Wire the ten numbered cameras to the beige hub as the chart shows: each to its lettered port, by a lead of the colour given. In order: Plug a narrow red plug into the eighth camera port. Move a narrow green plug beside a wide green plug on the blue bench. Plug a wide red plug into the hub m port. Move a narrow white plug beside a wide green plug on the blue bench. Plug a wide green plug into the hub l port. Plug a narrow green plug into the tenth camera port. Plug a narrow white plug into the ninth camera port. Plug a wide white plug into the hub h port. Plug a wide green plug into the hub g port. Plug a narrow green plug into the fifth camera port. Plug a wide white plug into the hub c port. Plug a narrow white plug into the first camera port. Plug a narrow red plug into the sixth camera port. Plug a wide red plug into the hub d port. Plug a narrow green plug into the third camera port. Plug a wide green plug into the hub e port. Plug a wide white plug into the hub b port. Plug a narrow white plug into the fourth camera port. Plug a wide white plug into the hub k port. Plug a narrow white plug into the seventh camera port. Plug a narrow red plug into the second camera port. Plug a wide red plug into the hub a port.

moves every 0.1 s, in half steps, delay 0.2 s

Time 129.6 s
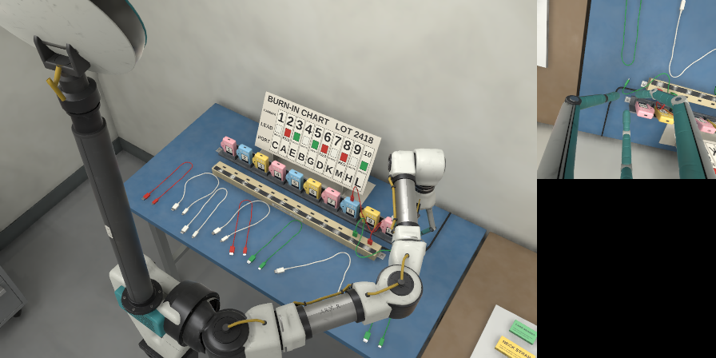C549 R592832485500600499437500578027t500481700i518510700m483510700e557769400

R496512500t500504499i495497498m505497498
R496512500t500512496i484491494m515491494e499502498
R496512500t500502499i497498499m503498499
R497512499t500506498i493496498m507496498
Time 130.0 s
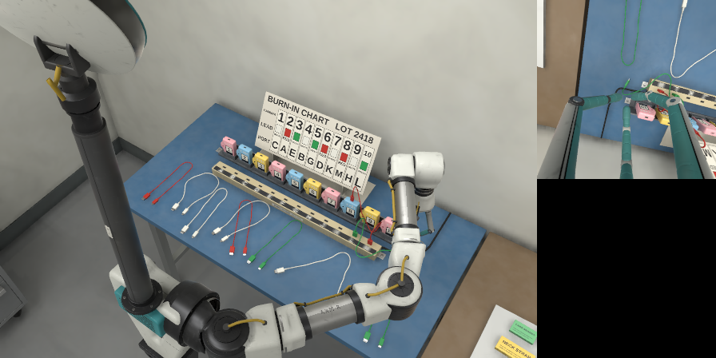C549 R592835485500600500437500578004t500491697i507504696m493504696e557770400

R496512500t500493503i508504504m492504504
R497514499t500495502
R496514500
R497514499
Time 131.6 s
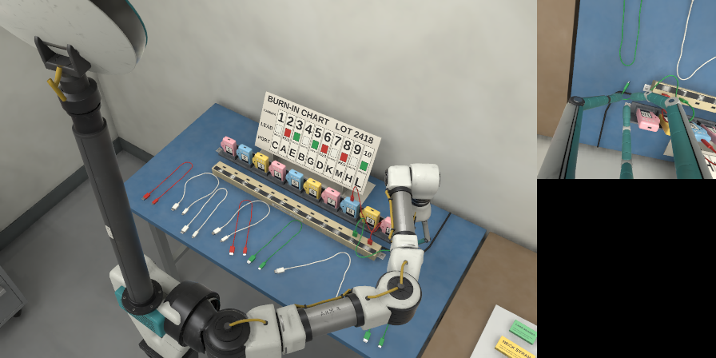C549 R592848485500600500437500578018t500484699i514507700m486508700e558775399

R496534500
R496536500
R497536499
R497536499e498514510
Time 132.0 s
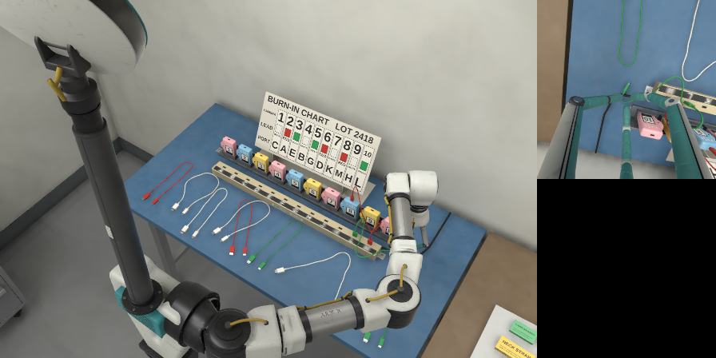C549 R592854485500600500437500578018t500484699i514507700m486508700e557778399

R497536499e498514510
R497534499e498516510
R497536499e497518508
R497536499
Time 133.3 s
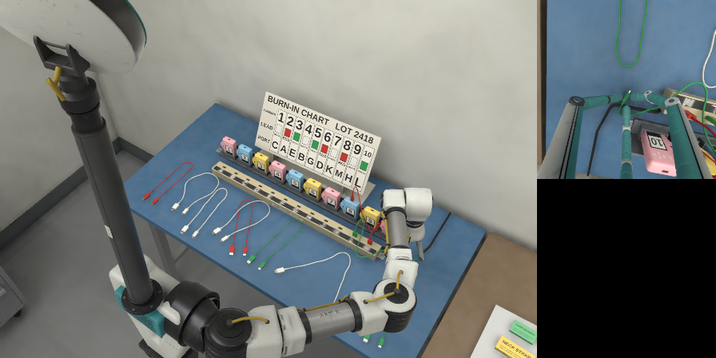C549 R592870485500600500437500578018t500484699i514507700m486508700e556785400

R494520501
R494528501
R496528500
R496518500
hold
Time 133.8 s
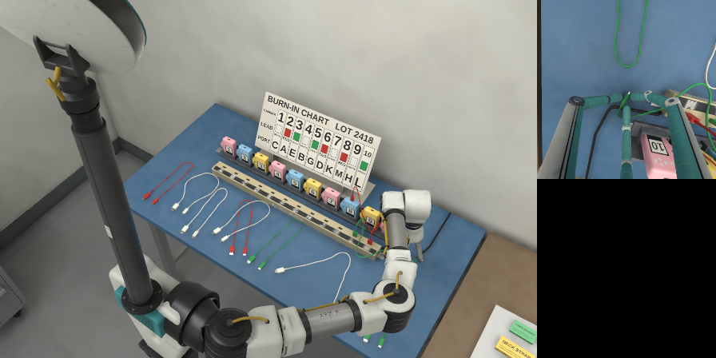C549 R591874486500600500437500578018t500484699i514507700m486508700e556787401

hold
Rt500502500i497499500m501499500
Rt500505500i495498500m503498500
Rm504498500
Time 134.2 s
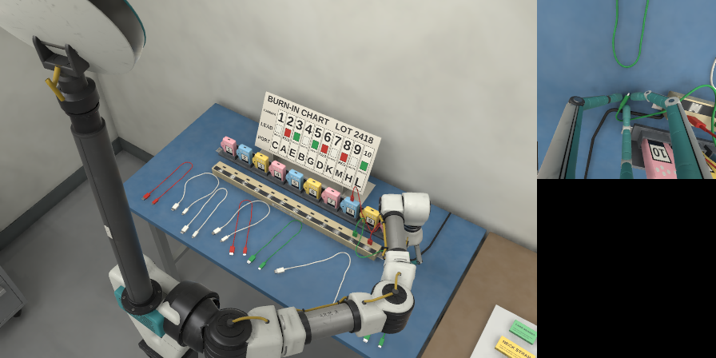C549 R591876486500600500437500578017t500485699i514507700m488507699e556788401

Rt500505500i495498500m504498500
Rt500499500i499500500m504497500
Rm504497500
Rm504496500
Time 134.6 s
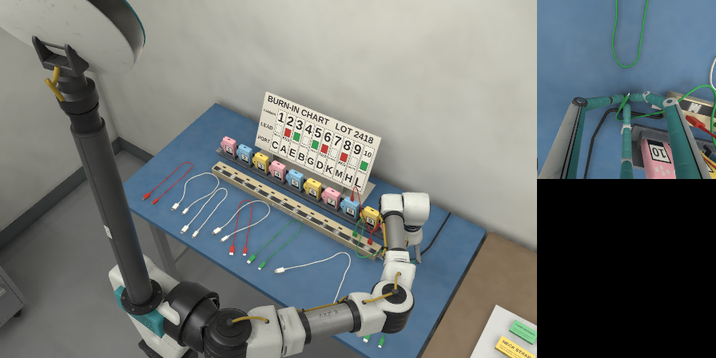C549 R591875486500600500437500578011t500487700i511506700m492506700e556788401

Rm501499500
Rt500509497i489495496m508495496
Rt500517493i480489491m517489491
Rt500522491i476486488m524485487
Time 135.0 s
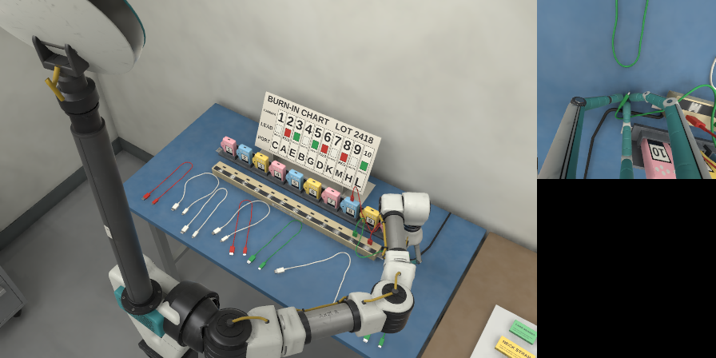C549 R591876486500600500437500578004t500488699i506505698m495504699e556788401

Ri481487490m522484488
R497496499t500519493i480487490m522485488
hold
hold
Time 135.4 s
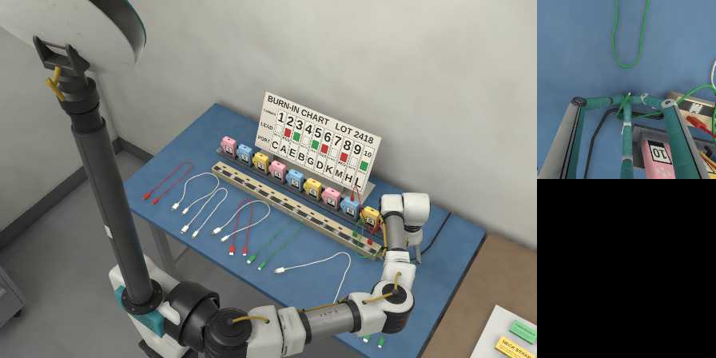C549 R591876486500600500437500578002t500490698i505504697m497504698e556788401

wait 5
R498496501
hold
hold
hold
R495488493
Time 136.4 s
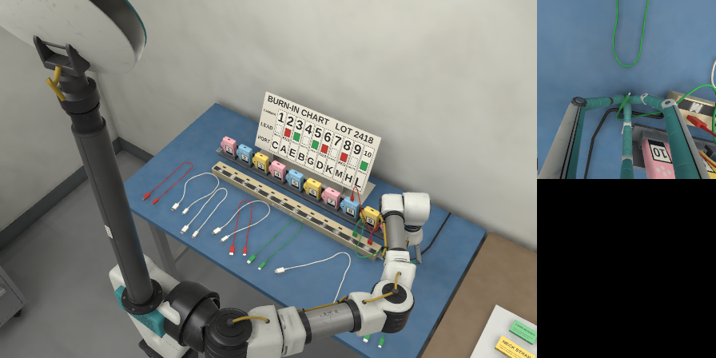C549 R591876486500600500437500578002t500490698i505504697m497504698e556788401

R492478486
R482468475
R467466464
R441470450500498500500e517484434
R418474438498494501500e515486419
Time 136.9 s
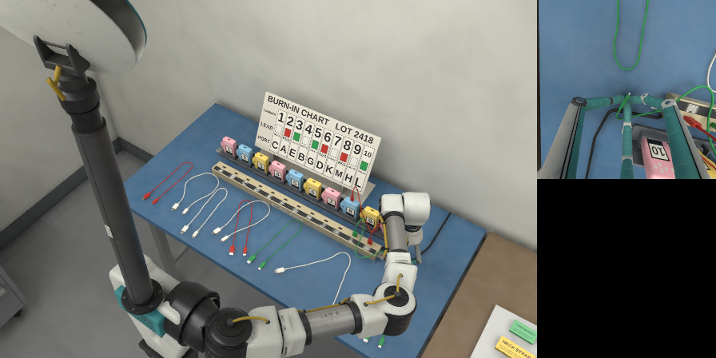C549 R589872482501600500437500578002t500490698i505504697m497504698e557786395

R398480436498486501500e511486416
R387486441499478503500
R380492450499472503500
R379496457499470503500
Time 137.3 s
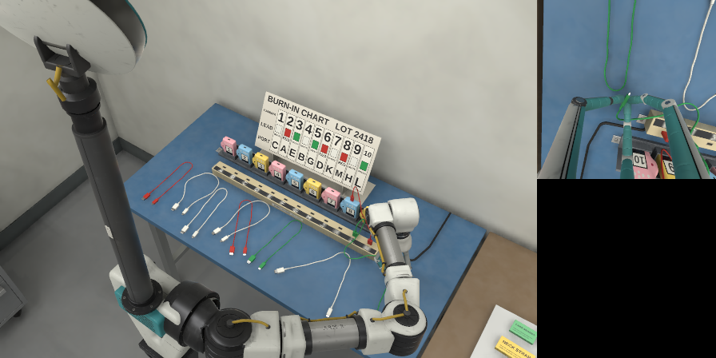C549 R576868473501600500433501574002t500490698i505504697m497504698e560783381

R375498465499470503500
R373502469498470501500
R373504475500472500500
R373508479500472500500e499506503
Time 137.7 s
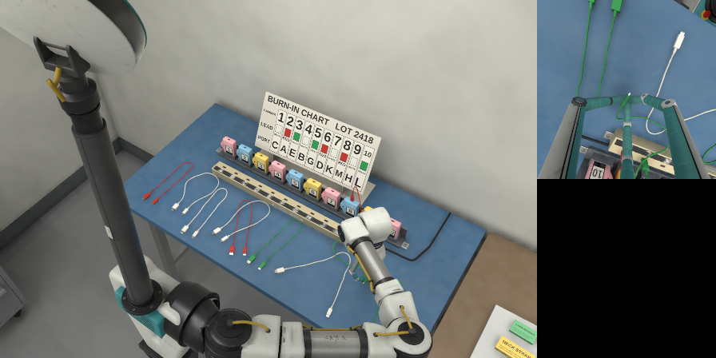C549 R551868465501600500419500559002t500490698i505504697m497504698e560784374

R375514485499472503500
R379518488499474503500
R400520491499482503500
R423520494m521484488
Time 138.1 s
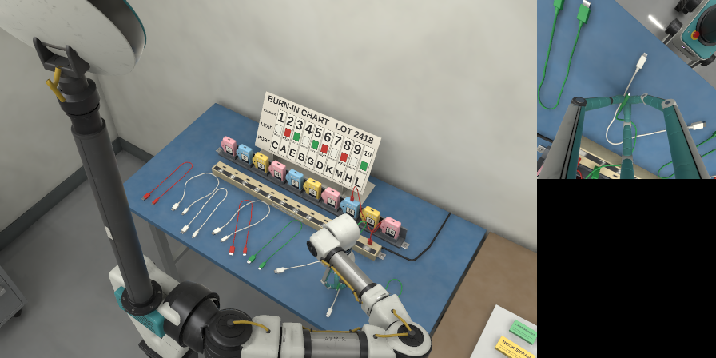C549 R532870462501600500411500546002t500490698i505504697m497504698e559786376

R451518498
R468518497
R484510498
hold
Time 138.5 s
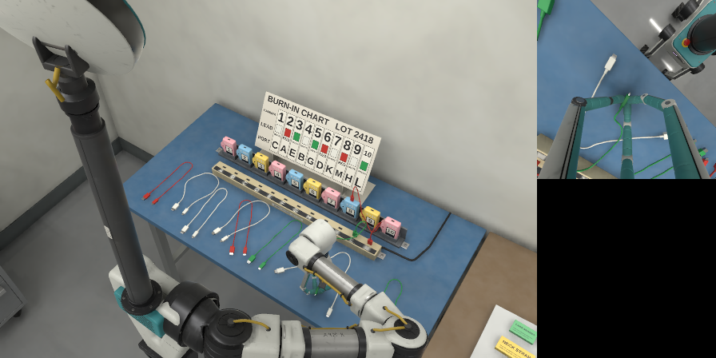C549 R518874461500600500409500541002t500490698i505504697m497504698e559789379

hold
hold
hold
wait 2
R500498500
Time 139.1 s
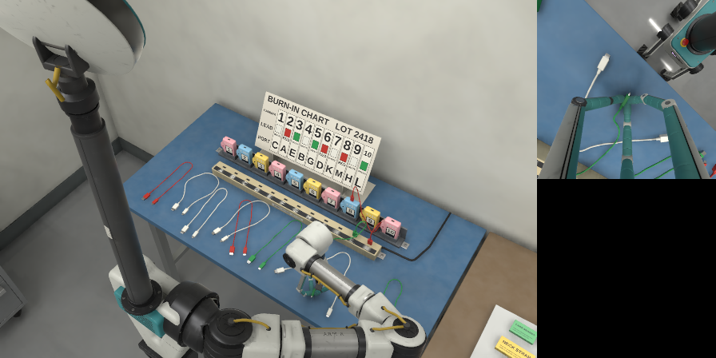C549 R518875461500600500409500541002t500490698i505504697m497504698e559790380

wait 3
Rt500514495i485490493m516488492
Rt500505499i495497498m506496498
Rt500499500i501500500m499500500
Rt500499500i501501500m499501500
Rt500499500i501501500m499501500
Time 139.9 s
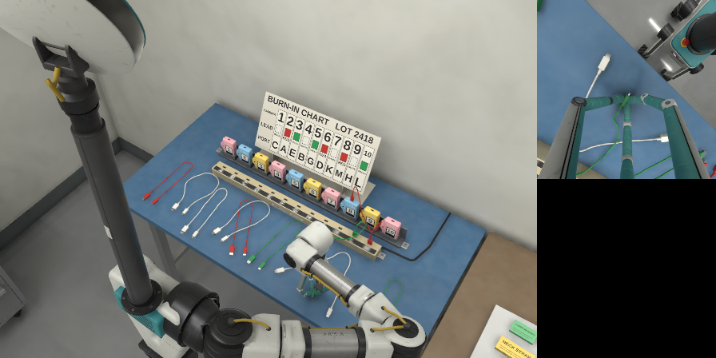C549 R518875461500600500409500541004t500488699i506505698m496505699e559790379

Rt500499500i502501500m498501500
Rt500494500i507503500m494503500
Rt500486500i515506501m486506500
Rt500487500i514506501m485507500
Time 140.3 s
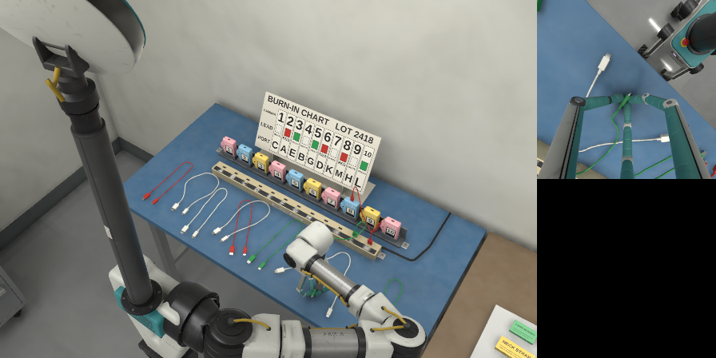C549 R518875461500600500409500541011t500485699i509507698m493507699e559790379

Ri509504501
Rt500499501m495502501
hold
hold
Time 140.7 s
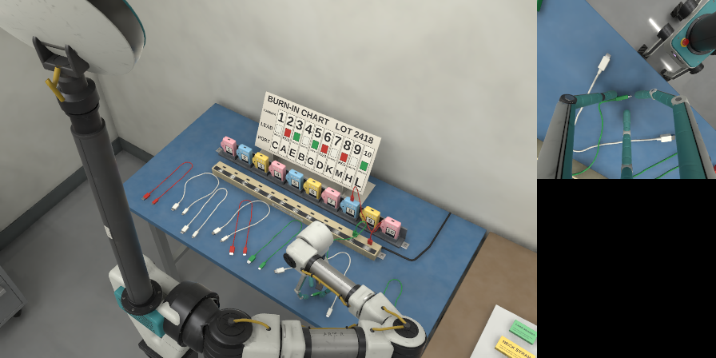C549 R518875461500600500409500541040t500473699i522513699m477513699e559790379

hold
hold
hold
R497494499
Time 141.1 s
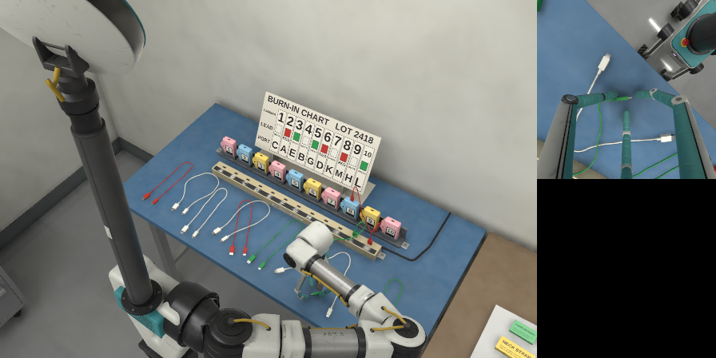C549 R518875461500600500409500541040t500473700i522513699m477513700e559790379

R497468499
R498436501
R498414501
R496408500e507454495
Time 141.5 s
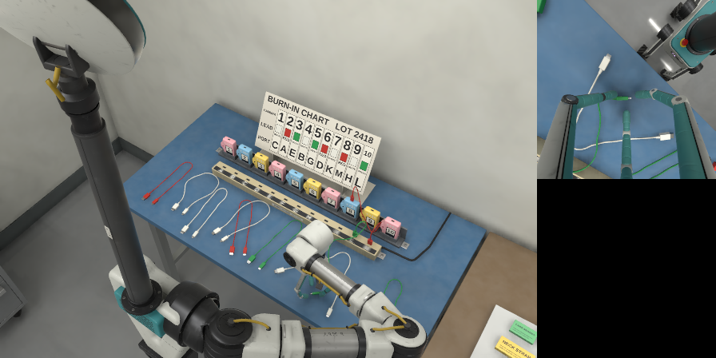C549 R518869461500600500409500541040t500473700i522513699m477513700e559788379

R496408500
R496408500
R497408499
R497412499
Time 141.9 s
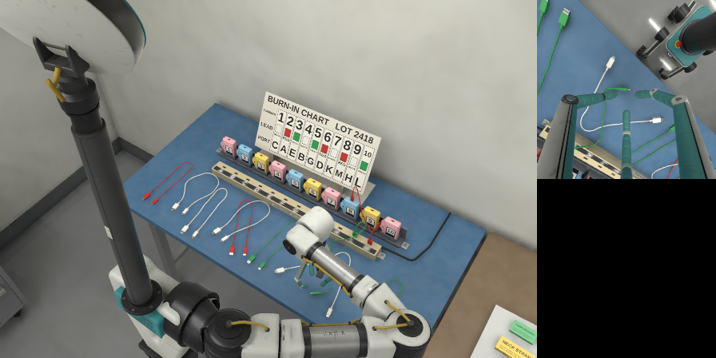C549 R518854461500600501409500541040t500473700i522513699m477513700e560780379

R498438501
hold
hold
hold
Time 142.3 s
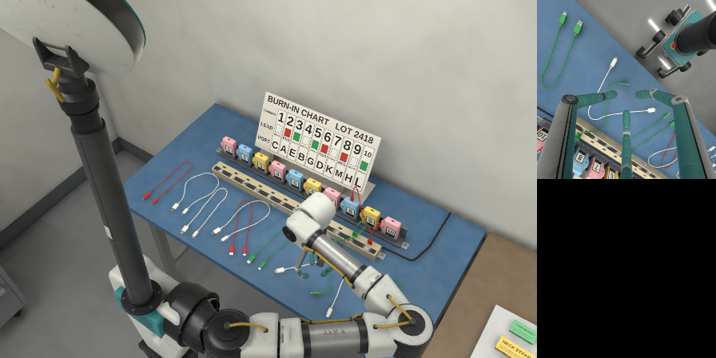C549 R518843461500600500409500541040t500473700i522513699m477513700e560775379

Ri501501501
Rt500490502i509505503m491505502
Rt500468505i529516505m472516505
Rt500449502i547527502m453527502
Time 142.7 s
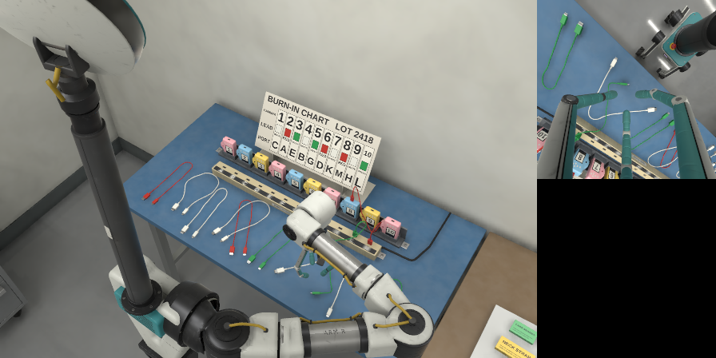C549 R518843461500600500409500541045t500471700i525515701m475514700e560775380

Rt500450498i548528497m452528497
Rt500464495i532519495m468519495
hold
hold
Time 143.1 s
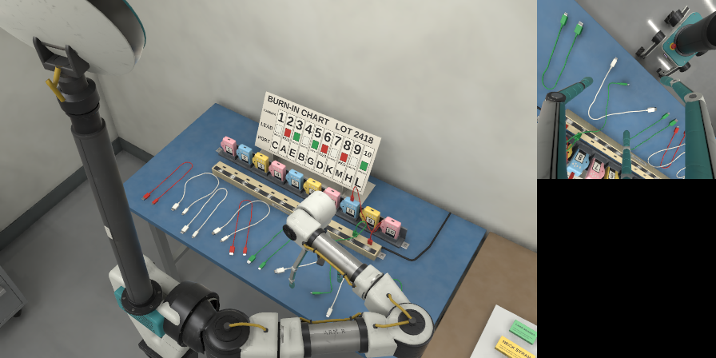C549 R518843461500600500409500541169t500410701i580546701m421546701e560775380

Rm499500499
Rt500502500i498499500m502498500
Rt500508500i493496500m507496500
Rt500511500i490494500m510494500
Rt500511499i491495499m509495499
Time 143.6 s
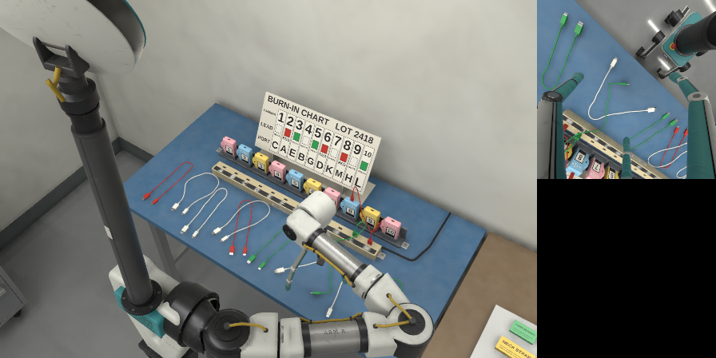C549 R518843461500600500409500541172t500407700i580546700m420546700e560775380

Rt500511499i491495499m509495499
Rt500512500i491495500m510495500
Rt500513500i490494500m511494500
Rt500513500i490494500m511494500
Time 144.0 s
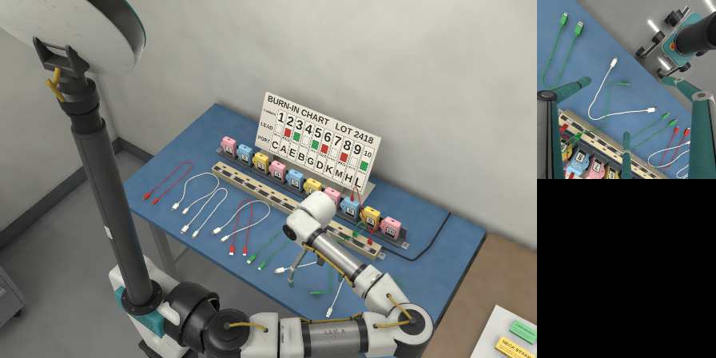C549 R518843461500600500409500541141t500423699i567539699m433539699e560775380

Rt500512500i490494500m510494500
Rt500513500i490494500m510494500
Rt500513500i490494500m510494500
Rt500512500i490494500m510494500
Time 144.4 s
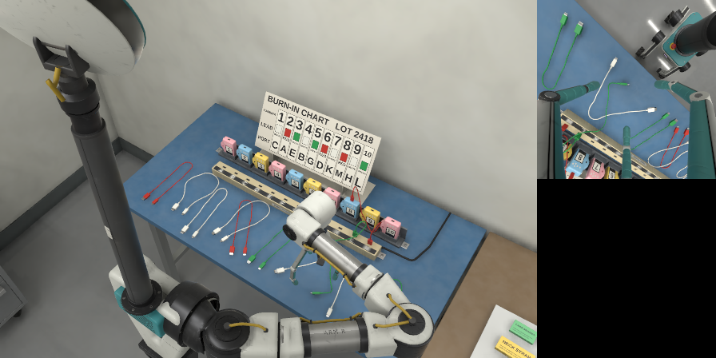C549 R518843461500600500409500541105t500443699i552530700m449530699e560775380

Rt500512500i490494500m510494500
Rt500512490i490494500m510494498
Rt500512481i490494492m510494489
Rt500512471i490494482m510494479
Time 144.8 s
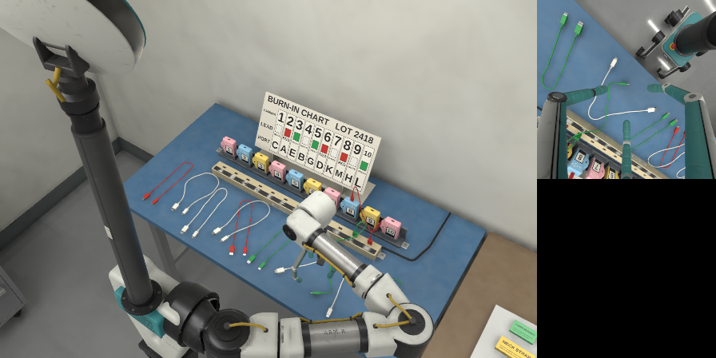C549 R518843461500600500409500541073t500460693i540523699m462522698e560775380

Rt500511479i490494472m510494472
Rt500511489i491495477m509495480
Rt500510498i491495487m509495490
Rt500511500i491495496m508495498
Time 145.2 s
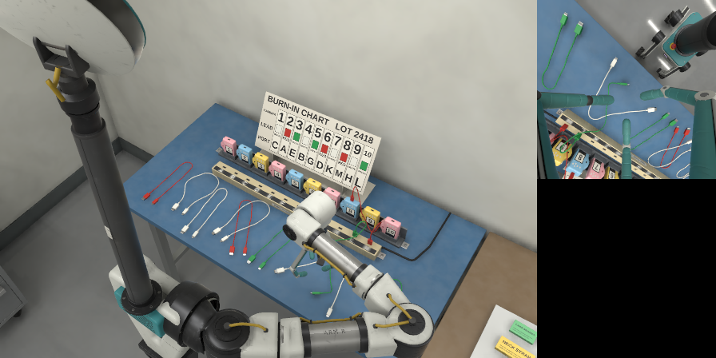C549 R518843461500600500409500541041t500476668i525514669m476514668e560775380

Rt500505500i491495499m510494500
Rt500505500i495497500m504497500
Ri496498500m504498500
Rt500503499i498499499m502499499
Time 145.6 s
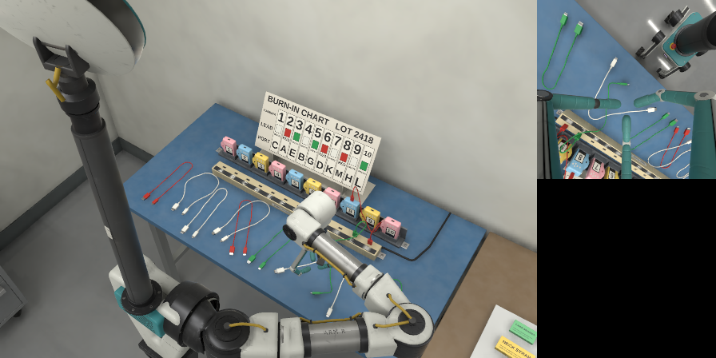C549 R518843461500600500409500541020t500484668i516509668m485508668e560775380

Rt500505497i494496497m507496497
Rt500499500i498499500m501499500
Rt500498501
hold
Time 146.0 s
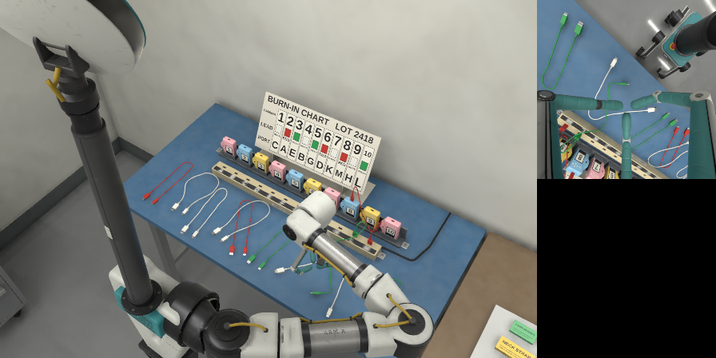C549 R518843461500600500409500541011t500488666i511506666m490506666e560775380

hold
R502506495497516497500
R508516492494530496500
R511524491489540496500
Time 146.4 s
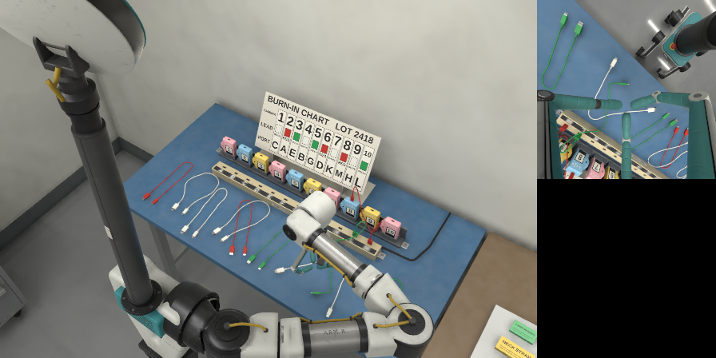C549 R519844460500600499411501546015t500485667i512507667m488507667e560775380

R511526491489544496500
R510526489489544496500e499506503
R510524489489544496500e500504500
R510524489489544496500e500506500
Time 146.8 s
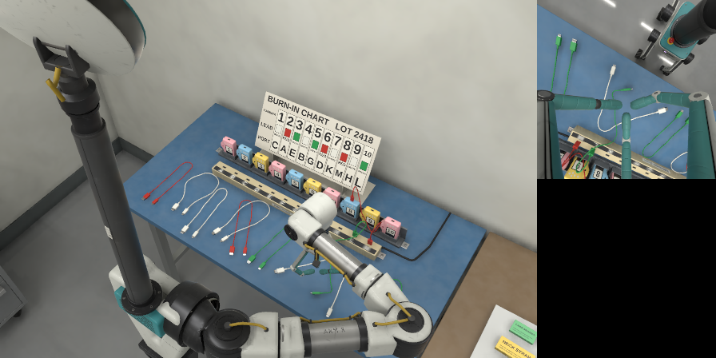C549 R521849458501600492426506567015t500485667i512507667m488507667e560777381

R510524489489544496500e500508500
R511526491489544496500
R510526489491542495500
R511526491491542495500
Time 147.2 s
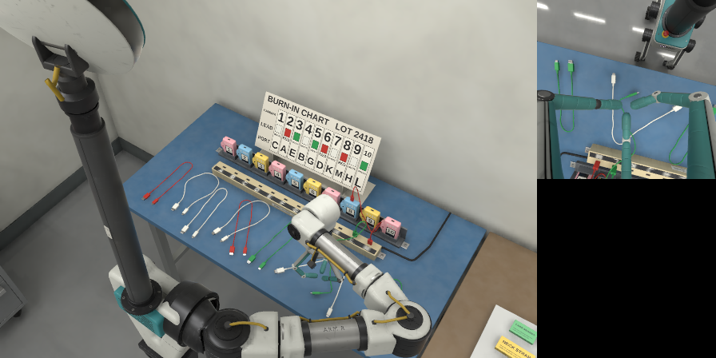C549 R523853456501599486445512583015t500485667i512507667m488507667e560778382

R511524491489544496500
R511524491489544496500
R511524491489544496500
R510526489489544496500
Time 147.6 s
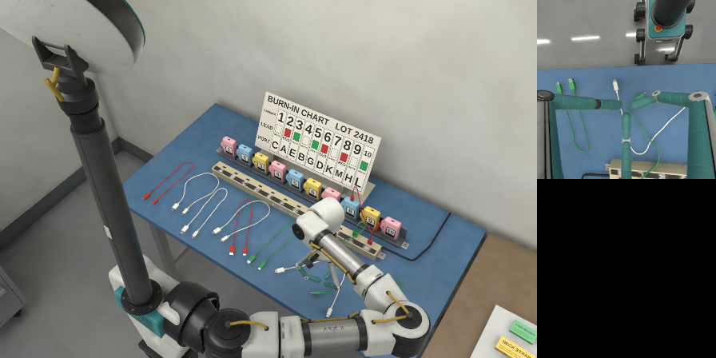C549 R526858454498598480469519593015t500485667i512507667m488507667e560780383

R511526491489544496500
R511526491491542495500
R511524491491542495500
R511524491491542495500e500504496
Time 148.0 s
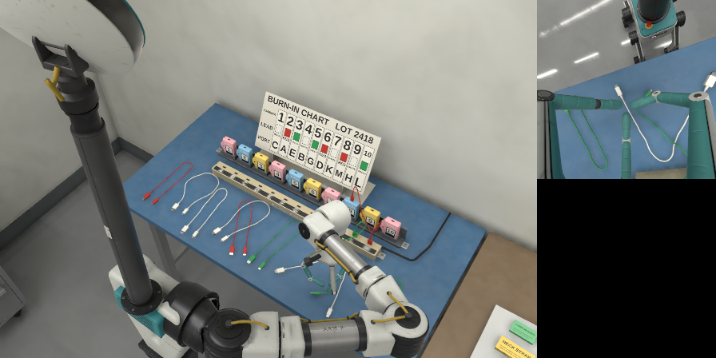C549 R528863452494596474499526597015t500485667i512507667m488507667e560782383

R511524491490544498500
R512524493489544496500
R511526491489544496500
R513528490492538497500
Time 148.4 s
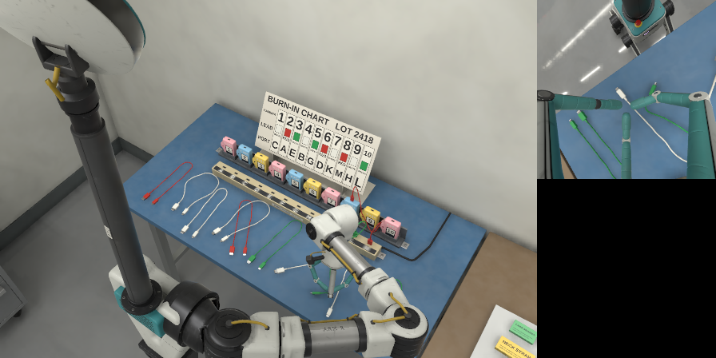C549 R530868450489595470526532591015t500485667i512507667m488507667e560783383

R513530490494532496500
R509520492497520497500
hold
hold
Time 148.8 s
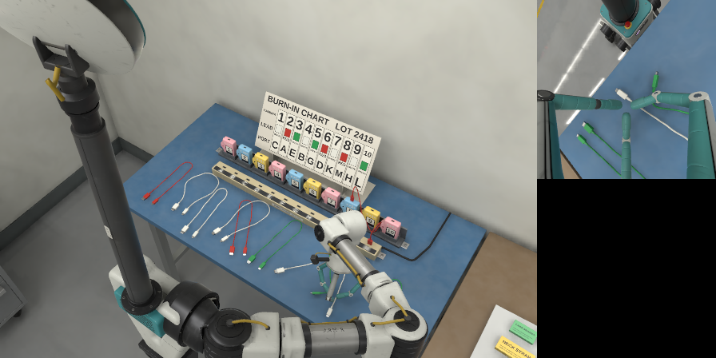C549 R533873448485594469542535584015t500485667i512507667m488507667e559785382

R497498499500500500500
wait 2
R491504500514500492500
R485510500527500486500
R481514497538498481500
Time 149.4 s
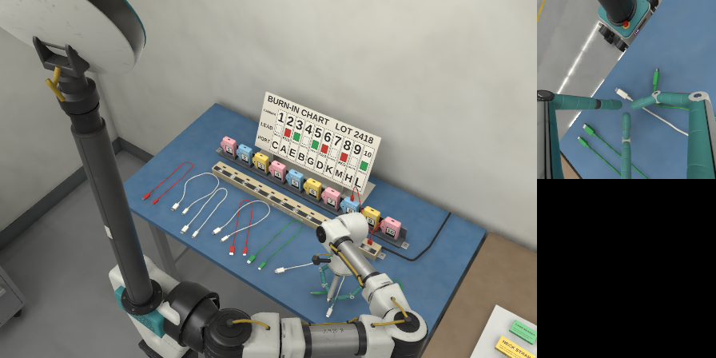C549 R533873448485594469543534584015t500485667i512507667m488507667e559785381

R481516497539498480500
R484516498539498480500
R484518498539500480500
R487518499539500480500
